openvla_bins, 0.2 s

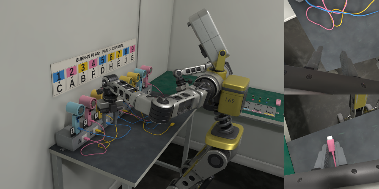R 319 46 1911, 34 94 10, -56 29 -78, 16. L -153 135 1277, -7 92 39, 87 -14 47, 42. Base. Camera 808, 6 -92 -39

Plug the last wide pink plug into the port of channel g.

115 116 122 125 160 142 1 128 128 128 128 128 128 98 128 128 128
